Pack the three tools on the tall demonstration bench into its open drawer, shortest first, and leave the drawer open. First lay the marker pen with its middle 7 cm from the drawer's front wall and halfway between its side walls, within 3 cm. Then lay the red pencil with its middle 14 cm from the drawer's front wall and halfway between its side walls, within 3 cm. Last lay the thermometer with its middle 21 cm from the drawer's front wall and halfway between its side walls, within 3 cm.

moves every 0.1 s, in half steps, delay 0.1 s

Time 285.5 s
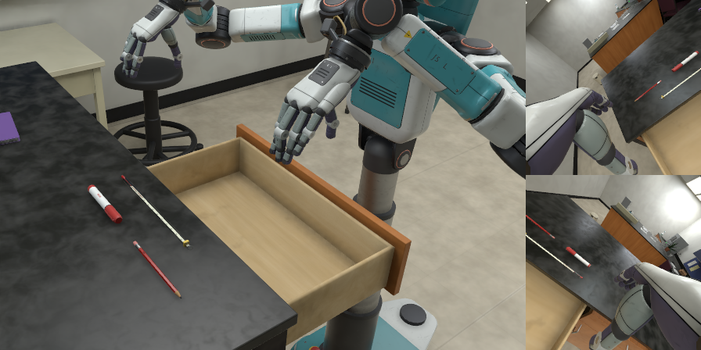C533 R447625543500600500421500439093t515490622i521603619m504605623r487605619l472601598e473628623 L523611444500600500580500561093t515510622i521397619m504395623r487394619l472398598e612605439

hold
Lm500501500
Li498500500m500515501r500508502l500502501
Li496500500m500539494r500536501l501519507
Li495500500m501558477r501558485l504543503
Lm502553465r503562465l509561482
Lm502532470r504541461l509550468
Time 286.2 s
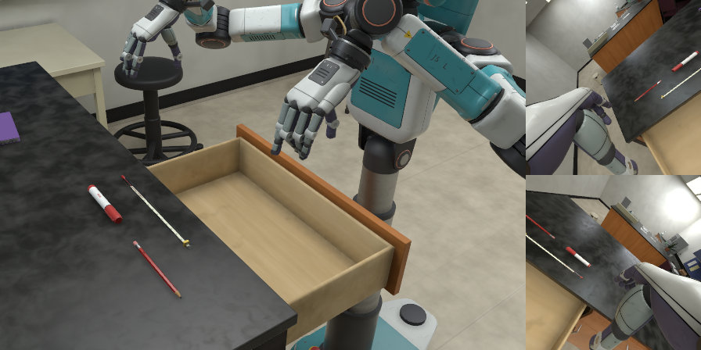C533 R447625543500600500420500439093t515490622i521603619m504605623r487605619l472601598e473628623 L523611444500600500580500561076t515510622i517397619m505443612r487440616l474427605e612605439

Li499500500r503518471l507528470
Lm501503493r501505486l503508483
Lm500501497l502502494
L493506504t500496500i500503501r500501497l501501497
L479516509498500501500t500493500i500506502
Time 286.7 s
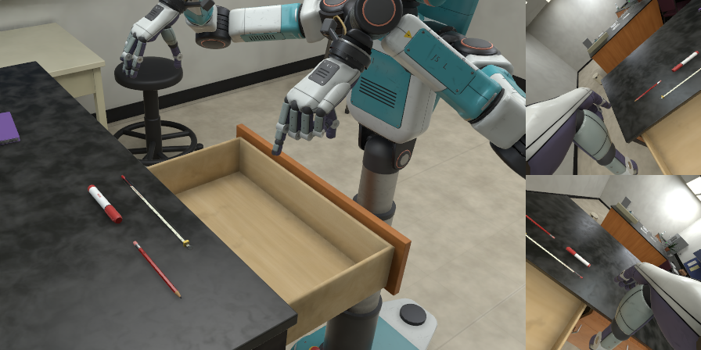C533 R447625543500600500420500439093t515490622i521603619m504605623r487605619l472601598e473628623 L523611444500600500579500561065t515510622i516397619m506464587r491468580l481467572e612605439

L457532517t500490500i500509503l501500499
R501498502 L435546525497500503500t500489500i499510503r500500499
L423556530498500504500t500489496i499510497
L417560532498500504500t500488489i499511491
L417560532497500505500t500490487i500511486
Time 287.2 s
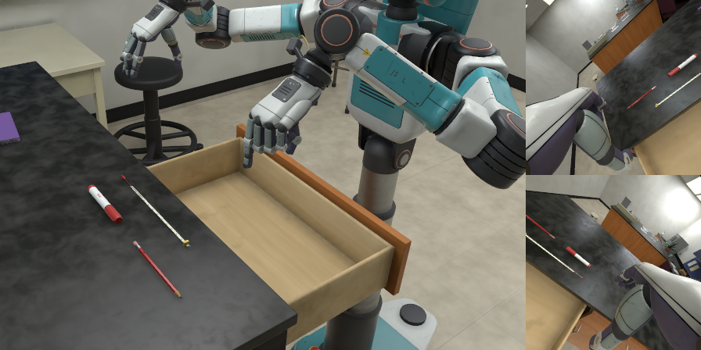C533 R447625543500600500421500439093t515490622i521603619m504605623r487605619l472601598e473628623 L510621449498600499579502561046t515497622i515409622m506464587r491469578l482468571e601609440

L417560532497500505500t501491488i502510486
L417560532497500505500t501492492i502510491
R500500500 L417562532t501491495i502510496e437522524
L417560532497500505500t500495498i500503499
L417558532t500496498i500503500
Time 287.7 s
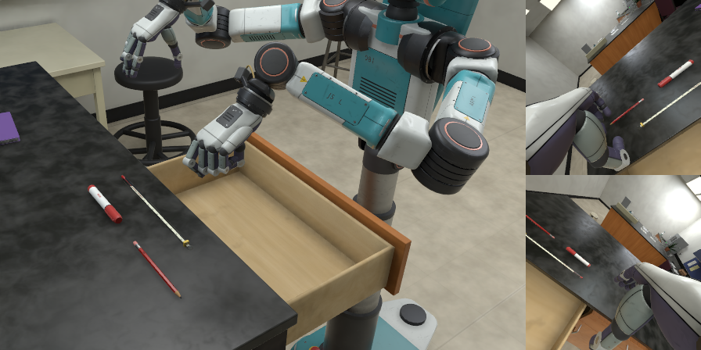C533 R447625543500600500420500439093t515490622i521603619m504605623r487605619l472601598e473628623 L484640458495600496579506560020t516480605i517427605m506464587r491469578l482468571e583617445

L416556533498500504500t501496499i500503500
L413554533497500503500i501505499m500500499r500500499l501500499
L413552533497500503500t501490498i502512496m500501496r500501496l501501497
L411550534498500504500t500499500i500501500m500500501r500500499l501500500
L410546533t500496499i500504499m500500499r500500499l501500500e430508563
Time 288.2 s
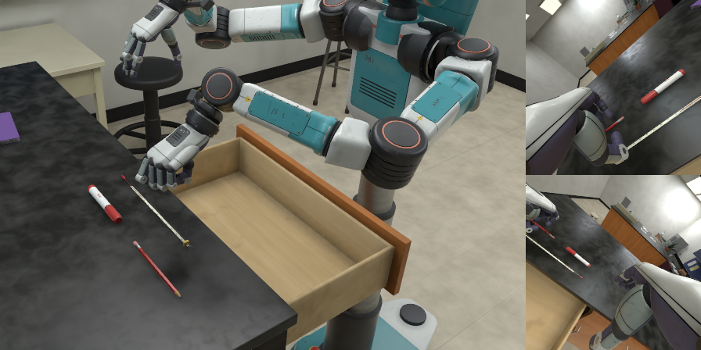C533 R447625543500600500420500439093t515490622i521603619m504605623r487605619l472601598e473628622 L460655467493600494579509560008t517472604i518434604m506464584r491469577l482468569e563623457

L409544534t500504501i499494502m500499502r500499502l500499502
L410540533r500500501
L413542533
L428534526t500501500m500500501e442486587
L448522519e458478571
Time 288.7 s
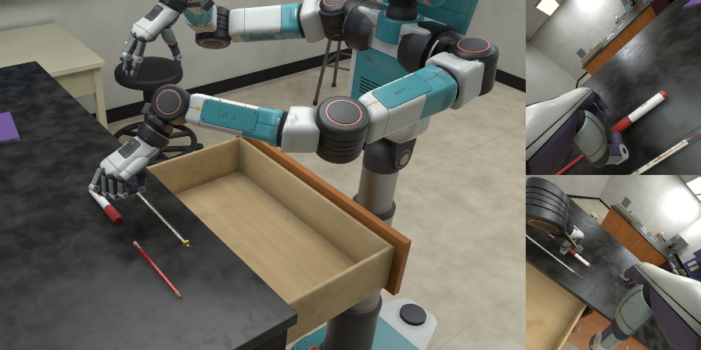C533 R447625543500600500420500439093t515490622i521603619m504605623r487605619l472601598e473628623 L436668476492600494579510560013t517475604i517430605m506464586r491469578l482468570e543625479

L471508509e477480545
L488500502e490486519
hold
hold
hold
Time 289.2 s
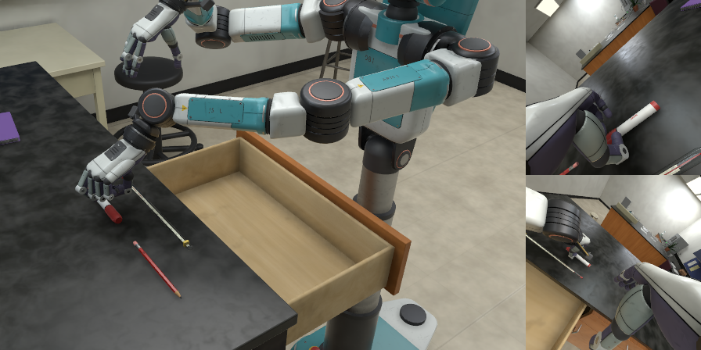C533 R447625543500600500421500439093t515490622i521603619m504605623r487605619l472601598e473628622 L430670478492599494579510560013t517475604i517429605m506464587r491469578l482468570e537621490

hold
L501498502
hold
hold
hold
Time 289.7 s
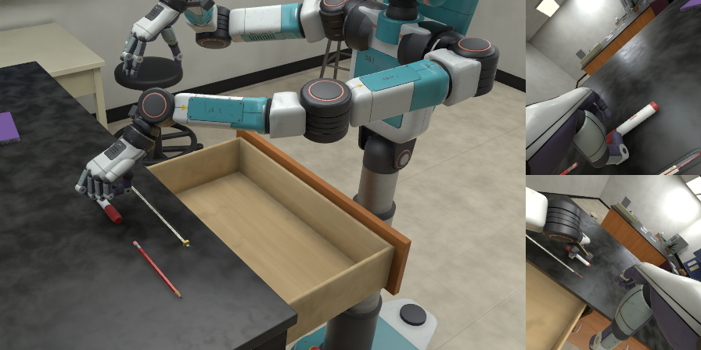C533 R447625543500600500420500439093t515490622i521603619m504605623r487605619l472601598e473628623 L430670478491599494579511560013t517475604i517429605m506464587r491469578l482468570e537621490

L503498497
hold
L503498497
R500498503 L501498502
hold
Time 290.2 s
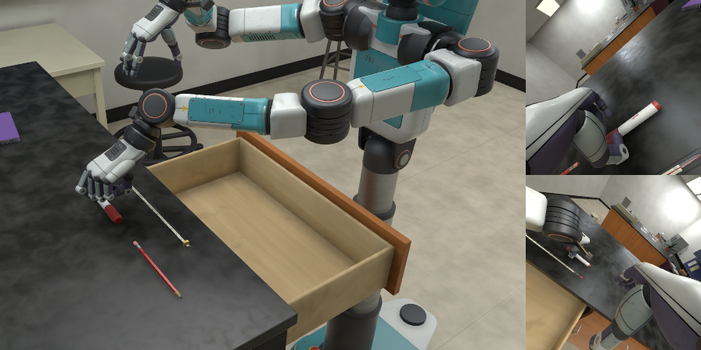C533 R447625543500600500421500439093t515490622i521603619m504605623r487605619l472601598e473628622 L430670478491599494579511560013t517475604i517429605m506464587r491469578l482468570e537621489

R501500502
L500502500
L500516497
L503530497
L503534497
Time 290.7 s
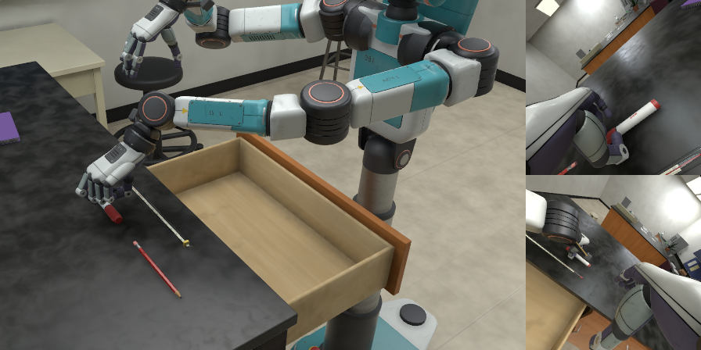C533 R447625543500600500421500439093t515490622i521603619m504605623r487605619l472601598e473628623 L430672478492599494579511560013t517475604i517429605m506464587r491469578l482468570e537621490

L503530497
L502516499
hold
hold
Lt500498500i500502500
